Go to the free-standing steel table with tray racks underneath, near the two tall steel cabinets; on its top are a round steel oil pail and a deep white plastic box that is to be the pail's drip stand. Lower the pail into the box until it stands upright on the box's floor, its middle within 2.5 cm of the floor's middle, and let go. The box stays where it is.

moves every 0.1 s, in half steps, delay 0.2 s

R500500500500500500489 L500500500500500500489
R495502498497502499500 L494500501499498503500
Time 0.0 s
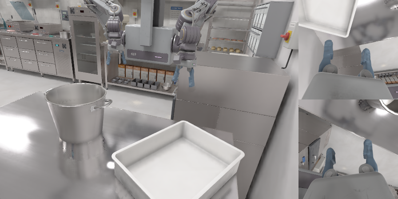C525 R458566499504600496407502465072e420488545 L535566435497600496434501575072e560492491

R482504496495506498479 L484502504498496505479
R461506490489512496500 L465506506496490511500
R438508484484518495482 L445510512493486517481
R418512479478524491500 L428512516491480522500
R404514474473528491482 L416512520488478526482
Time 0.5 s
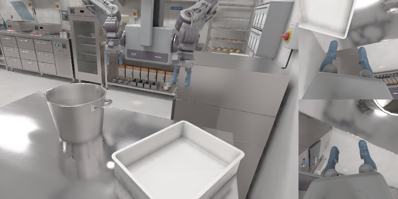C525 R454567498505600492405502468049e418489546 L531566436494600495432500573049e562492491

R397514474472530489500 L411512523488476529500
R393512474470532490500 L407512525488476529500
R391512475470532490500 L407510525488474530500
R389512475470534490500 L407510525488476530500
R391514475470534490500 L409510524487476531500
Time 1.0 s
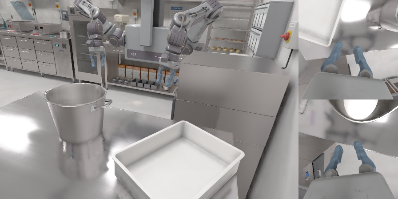C525 R436569493509596474401505486028e403496556 L515569440479597485422493562028e566495489

R391512475469534491500 L408512522487476531500
R391514475469532491500 L406512523488474530500
R390514473469532491500 L404514524488476529500e477544458
R389516471470532490500 L402516523488476529500e484602425
R392518467470534490500 L403518517486476530500e482662402
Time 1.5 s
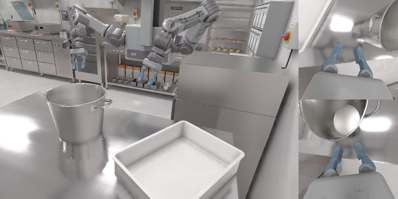C525 R410572487507586449401513510028e391509568 L493572445461587469414478547028e564498486

R400520466472532489500 L414518508486474530500e469686412
R413524465474530493500 L426520499488476529500e454670440
R435524468479522495500 L444524495491480522500e457628468
R460520473485516496500 L461522493495486516500e469576487
R479514481490510498500 L477516494496492509500e485538496
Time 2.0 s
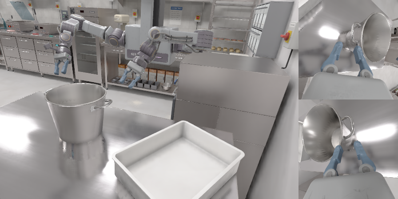C525 R389576480499574433407524528028e386522575 L474575448451574454413464534028e558526470

hold
R498502496
hold
L500502500
hold
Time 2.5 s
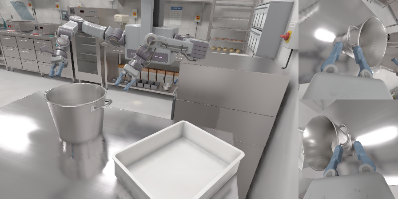C525 R385579477496570429409527532028e385524574 L470578447449570450414460531028e554536468

R500506496 L496506497
R501514488 L491514491
R499528476 L479528481501500502500
R497540463499500498500 L468542472
R496552453 L460556464
R496558444 L454562458498500501500
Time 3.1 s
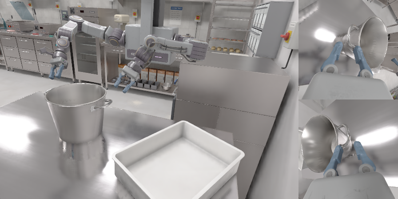C525 R385581475496570429409527532028e385524572 L469580446449570450414460531028e553538468

R498556443 L457560459
R499550449 L463550463
R498540461 L472540471
R499530471500502500472 L478530480500500500472
R499520480 L485520488
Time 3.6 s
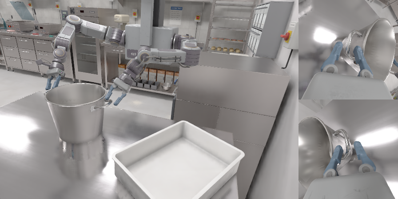C525 R384591465497570429410528532028e387524557 L460591438449570450414459531028e545544469

R500510487 L491512491
R499506494
hold
hold
R500500500
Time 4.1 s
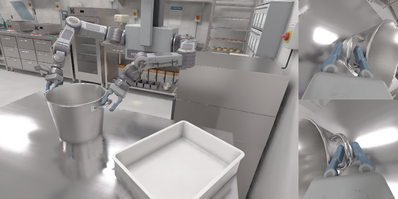C525 R384597460496570429410528533013e388526551 L457597434449570450414459531028e542546469

hold
hold
hold
R500498500 L500498500
R500488500 L500488500
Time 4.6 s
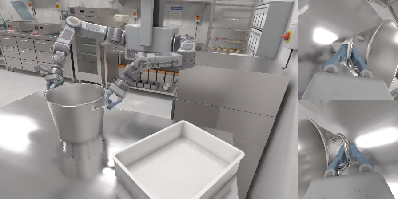C525 R384597460496570429410528533000e388526551 L457597434449570450414459531000e542547469

R500472500 L500472500
R501440497 L499440498
R504412494 L502412495
R512384489 L512386489
R525374483 L523374484
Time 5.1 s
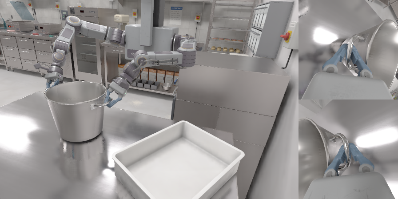C525 R384593460496570429410528533000e388524552 L457593434449570450414459530000e542545469

R538388474 L537388472
R548414467 L548412467
R548448467 L548448467
R538472474 L538470474
R521490485 L521490485
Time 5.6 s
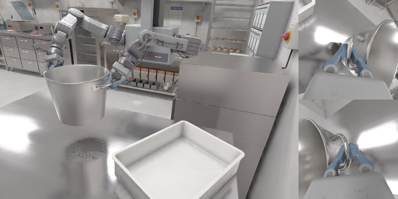C525 R390571456496570429410528533000e392514553 L462571431449570450414459531000e546533469

hold
hold
hold
hold
hold
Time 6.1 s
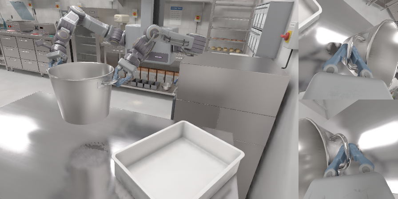C525 R395568453496570429410528533000e394511549 L467567427449570450414459531000e550531469

R499496498 L499498498
L498498496
hold
hold
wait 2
B501501501
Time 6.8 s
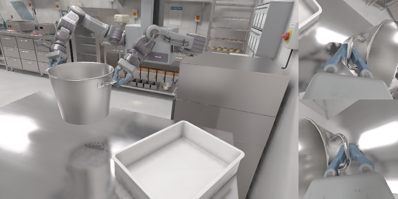C525 R395567453496570429410528533000e394511549 L467567427449570450414459531000e550531469

B502501503
B503502506
B503504509
B504505511
B506506513
B507506514
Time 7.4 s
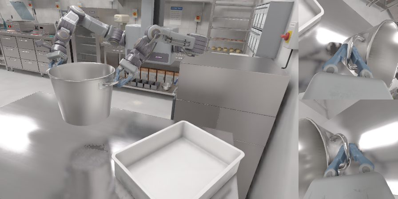C525 R397567450497570429409528531000e395511546 L470567425450570449413459529000e552531469

B507507516
B507507517
B507508518
B508508517
B508507517
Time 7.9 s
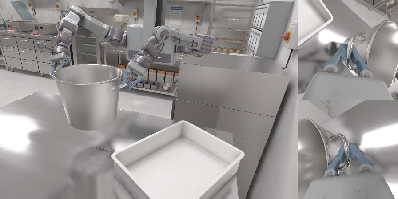C525 R404567441500570429408528527000e398511536 L478567420452570447412459525000e559531467

B508507517
B507507516
B506506514
B505505513
B505505511
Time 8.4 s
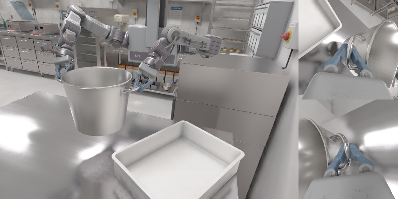C525 R415567429505570429406528521000e402511525 L490567413456570444411459519000e567531466

B504504509
B503503506
B501501504
hold
hold
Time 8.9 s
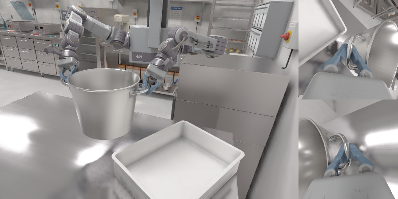C525 R422567423508570429406528517000e405511518 L497567410458570442410459516000e572531465

hold
hold
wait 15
R509498495 L511496495
R522498489 L524496489
R546496480 L546496480
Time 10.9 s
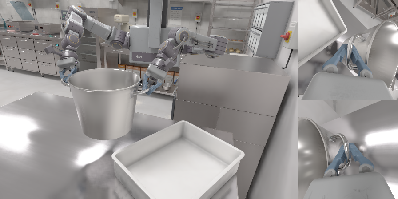C525 R422567423508570429406528517000e405511518 L498567410458570442410459516000e572531465

R566496469 L566498469
R590496458 L590498458
R606498451 L608498450
R618498447 L620496446
R621498446 L623498445
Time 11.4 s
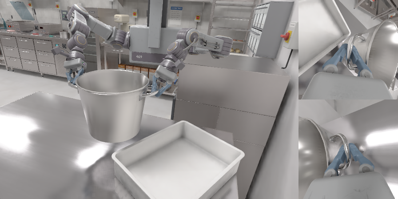C525 R432567418508570429406528517000e411510512 L508567405458570442410459516000e579532466

R621496446 L623498443
R621496444e591522436 L623498443
R621496444e592536438 L623496443
R621496444e597548441 L621496446
R620496446e610546449 L620496446
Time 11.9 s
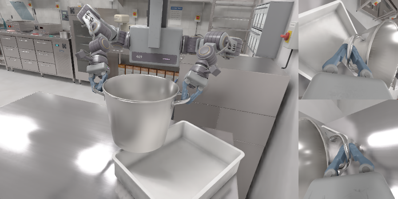C525 R458567407508570429406528517000e429510497 L533568393458570443410459516000e591533470

R614496448e624546460 L616498448
R603496454e625550472 L602496452
R584498460 L586496459
R560498471 L562498470
R540498479 L542498481
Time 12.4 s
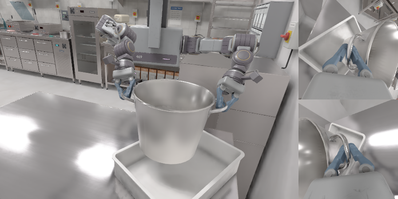C525 R483567395508571430406528517000e453521486 L558568382458570443410459516000e591531471

R522494489 L524496489
hold
hold
hold
hold
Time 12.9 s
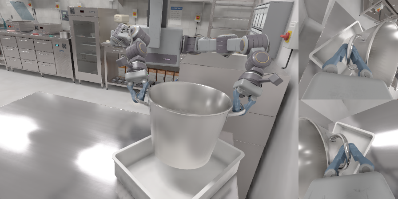C525 R492567392508570429406528517000e469528486 L568567378458570442410459516000e584529468

R499506498 L500508500
R499520498 L502520499
R500544500 L502542499
R502562499 L502560499
R500580500 L502580499
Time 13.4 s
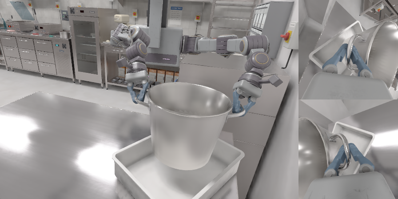C525 R492569391508570429406528517000e469528486 L568569378458570442410459516000e585530468

R502588499 L503590501
R500586500 L502586499
R500576500 L502576499
R500558500 L501558497
R500542500 L502542499
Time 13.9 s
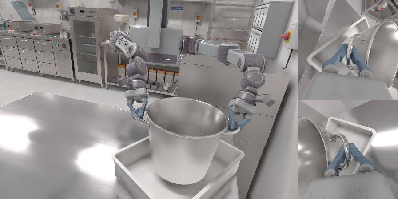C525 R492585391508570429406528517000e466536484 L568585378458570442410459516000e589540469

R499528498 L501528497
R501520497 L502520499
hold
hold
L502500499
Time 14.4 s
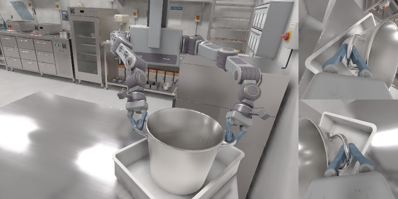C525 R492595392508570429406528517000e467542484 L568595378458570442410459516000e588545468

R500500500
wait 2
R499502498500500500522 L501504497500500500522
R499504498
R500506500 L502506499
hold
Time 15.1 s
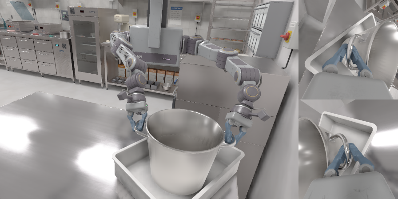C525 R492596391508570429406528517000e467543484 L568596378458570442410459516000e588545469

hold
R501498502 L501498502
R499492509 L504492507
R498486515 L510484514
R495472531e436464490 L518470524
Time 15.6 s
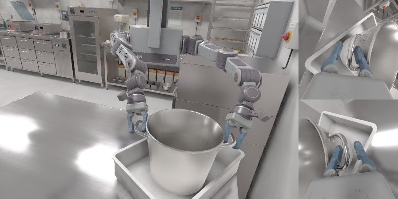C525 R492597392508570429406528517028e467543484 L568597378458570442410459516028e588546469

R494456542e425456496 L526456536
R494434556e415444503 L533438546
R493420565500500500540 L538424555500500500540
R492414563500500500540e435444512 L537414551500500500540
R494416554502500499540e452456513 L533418544502500499540
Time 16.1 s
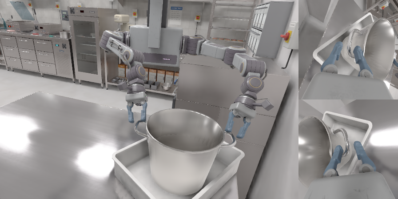C525 R491588400508570429406528517028e454535483 L573588385459570442410459516028e599543474

R495432537502500499540 L522434531503502501540
R497452524503500501535 L515452521503502501535
R498474513 L506474513
L504488505500500500500
R500498500500500500500
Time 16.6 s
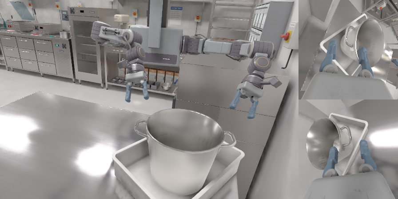C525 R490573409508570429406528517059e444525486 L578573393458570442410459516059e609537482

hold
hold
R500500500
hold
hold
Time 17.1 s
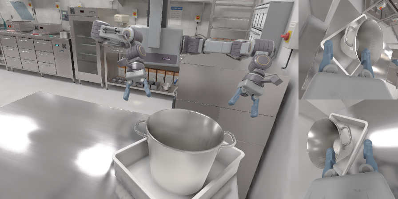C525 R490572409508570429406528517072e444525486 L579572393458570442410459515072e609536482

hold
hold
hold
hold
hold
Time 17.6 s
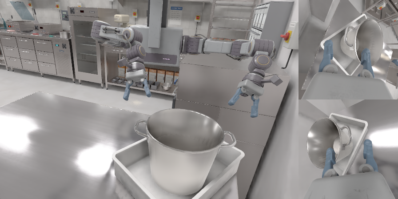C525 R490572409508570429406528517072e444525486 L579573393458570442410459516072e609536482

done
